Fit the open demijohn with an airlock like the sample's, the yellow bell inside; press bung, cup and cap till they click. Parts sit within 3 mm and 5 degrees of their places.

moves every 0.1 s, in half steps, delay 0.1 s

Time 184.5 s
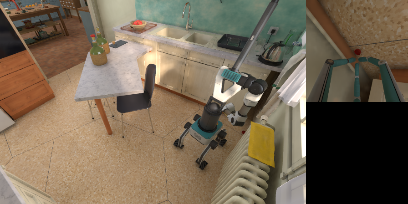C544 R760869533555581479512517598011t500488699i511506700m490506699e694777468

R503500505e492508506
R500498503501500499500
hold
hold
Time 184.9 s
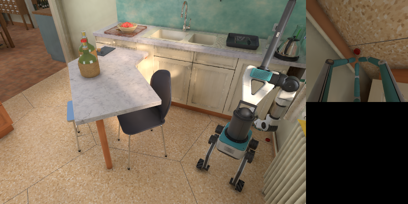C537 R799864610558581492491516598011t500488699i511506700m490506699e746774531

hold
Rt500485500
Rt500479503
Rt500472505
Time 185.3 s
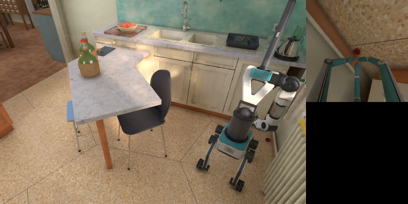C537 R799864609558581492491516598017t500479700i511506700m490506699e746774531

Rt500472503
Rt500471501
Rt500471499
Rt500472497
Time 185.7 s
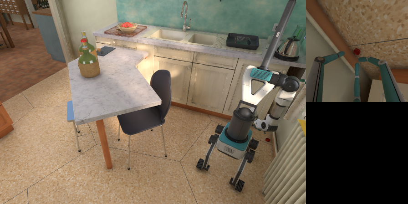C537 R799864609558581492491516598043t500441704i511506700m490506699e746774531

Rt500476496
Rt500481497
hold
hold
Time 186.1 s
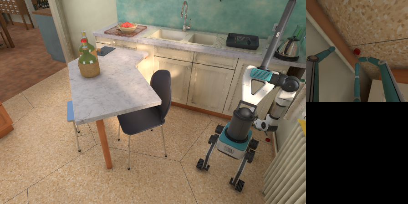C537 R799864609558581492491516598063t500410700i511506700m490506699e746774531

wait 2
R513504508508498504500
R529512519516496508500
R545522531525492514500
R554530540530490518500
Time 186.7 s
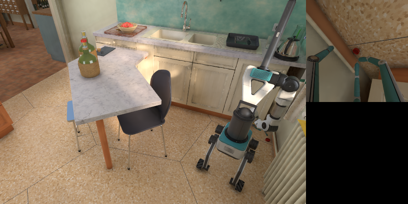C537 R800866611557582495490513599065t500408700i511506700m490506699e748774530

R561534542533490521500
R561534542533490521500
R562534541534490520500
R561536540533490518500
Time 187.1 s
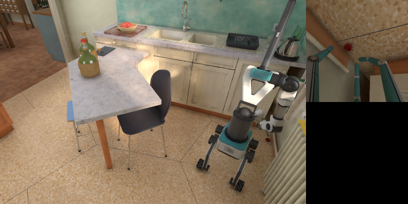C537 R809872619547587513484494599065t500408700i511506700m490506699e756774528

R555538534526492516500
R549540526519494513500
R541538519
R534538512508498504500
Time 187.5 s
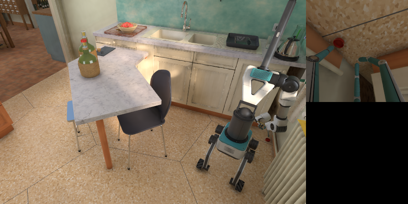C537 R818879626538588529481476595065t500408700i511506700m490506699e764773529

R527536510
R521534505
R514520505
R506510501
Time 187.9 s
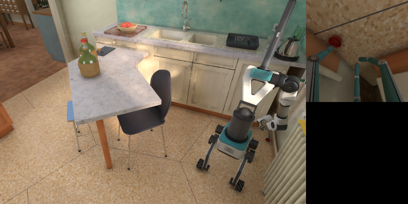C537 R824885629536587533481473594065t500408700i511506700m490506699e768773534

R503500500
hold
hold
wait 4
R499508498
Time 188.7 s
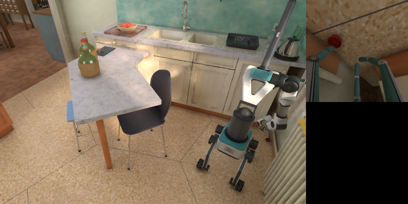C537 R825887629536587533481473594065t500408700i511506700m490506699e768773535

R497518500
R497526500
R496530501497498500500
R497530500
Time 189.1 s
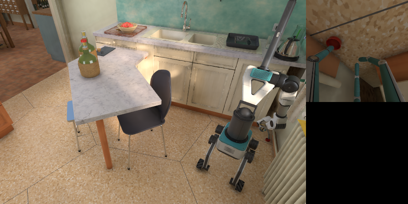C537 R824890629536587533481473594065t500408700i511506700m490506699e768774537

R496526501
R490516497500500500500
R482506496
R476500495
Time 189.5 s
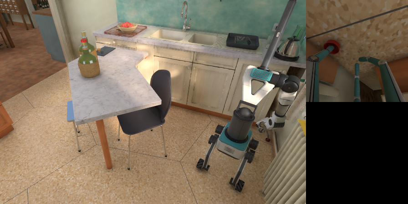C537 R823895629536588532480474594065t500408700i511506700m490506699e767774542

R474498494
R469498491
R462498488
R456498487
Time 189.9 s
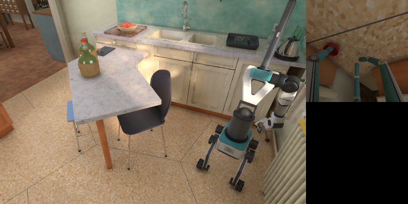C537 R819895627536588532480474594065t500408700i511506700m490506699e764774540

R451498487t500501499
R449498488
R446498487
R446496487t500499500
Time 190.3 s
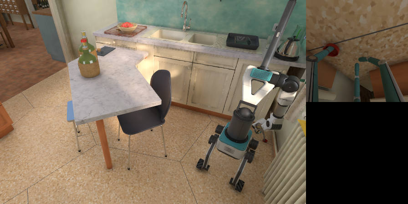C537 R811895625536588532480474594064t500409699i511506700m490506699e759775537

R447498485t500499501
R448496486
R448498486
R446498487
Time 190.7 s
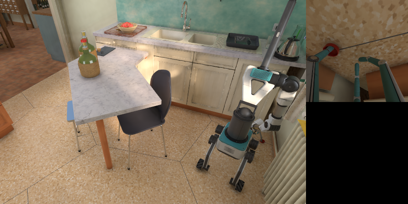C537 R802895623536588532480474594065t500408700i511506700m490506699e754775533

R448498486
R448498486
R451498487t500501499
R456498490
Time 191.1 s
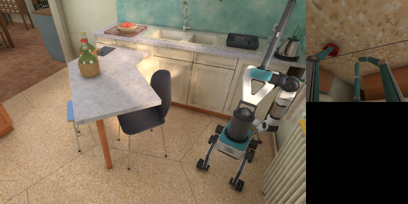C537 R793895621536588532480474594065t500408700i511506700m490506699e748774530

R464498492e489498491
R478498494t500499500
hold
hold
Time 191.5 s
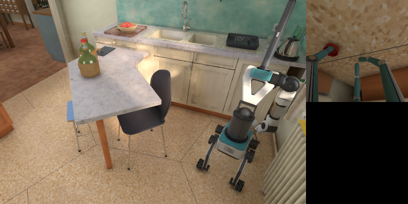C537 R787895619536588532480474594065t500408699i511506700m490506699e745774528

hold
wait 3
R501498502
hold
Rt500500501
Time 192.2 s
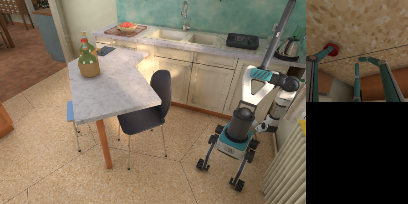C537 R787895619536588532480474594065t500408699i511506700m490506699e745774528

hold
Rt500501501
Rt500501501
R500496500
R504484502t500502500
R508470501t500502499
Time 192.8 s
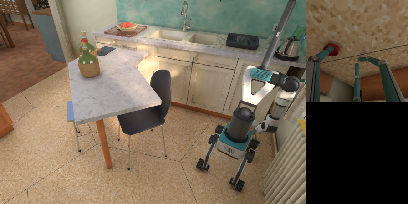C537 R787895619536588532480474594065t500408700i511506700m490506699e745774529

R515458494498500504500t500500499
R521456485491500509500
R525470470483500517500t500498500
R525486457476500525500t500499500
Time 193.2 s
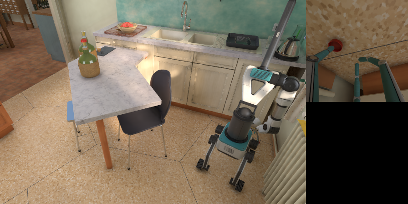C537 R790889618533590530481476595064t500409699i511506700m490506699e746773524

R525500450472500530500
R523506446472500533500
R524508445469500532500
R525506447471500531500
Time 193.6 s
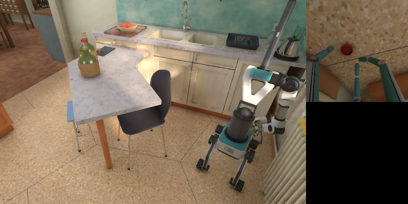C537 R793890608517597515484487598065t500408699i511506700m490506699e755773522

R521506455474500529500
R517504463479500523500
R511500477486500515500
hold
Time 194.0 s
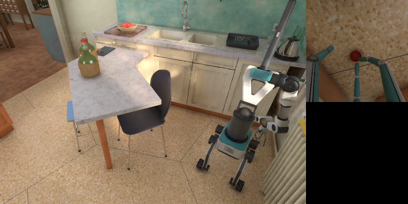C537 R796891600502600501485499599065t500408699i511506700m490506699e765773525

hold
R500498500
hold
hold
Rt500511501i514508500m485509501
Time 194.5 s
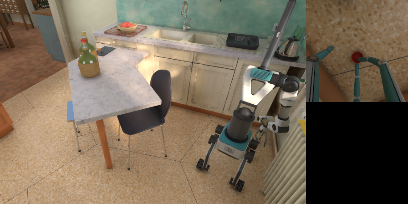C537 R796891599500600499485501599065t500408699i511506700m490506699e766773526

Rt500528506
Rt500528505i514508500m485509501
Rt500523502i514508500m487508500
Rt500513499
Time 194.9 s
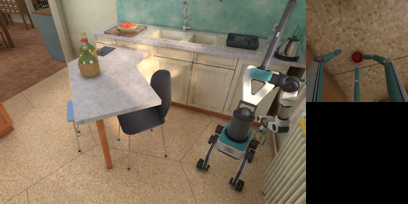C537 R796891599500600499485501599070t500436705i526515700m474515700e766773526

Rt500511498
Rt500511497m498501499
Rt500510497
Rt500509497
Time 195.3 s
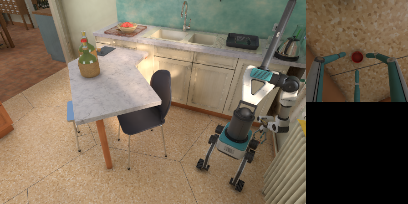C537 R796891599500600499485501599072t500453702i535520700m466520700e766773526

hold
hold
hold
R497512500502500499500
R497528500502502499500
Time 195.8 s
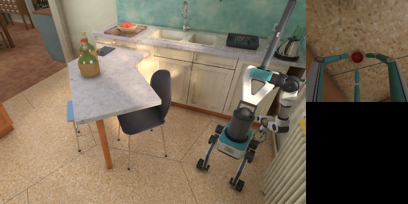C537 R796891599500600499485501599068t500460699i535520700m466520699e766773526

R496540501
R497544500
R499540498
R499534498
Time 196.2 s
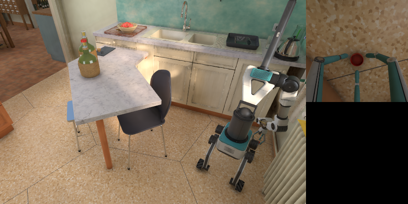C537 R795898599500600500486500599068t500460699i535520700m466520699e766773529

R499522498
hold
hold
Ri500501499
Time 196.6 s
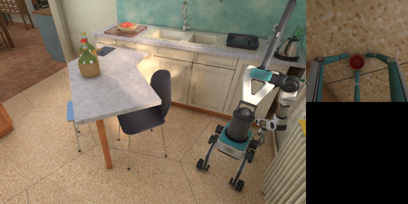C537 R795902599500600500486500599067t500460699i535519700m466520699e766774532

R500498500
Ri500502499
Rt500506500i495497500m504497500
Rt500511500i490494501m509494500
Rt500512500m510494500
Rt500510500i491494500m510495500
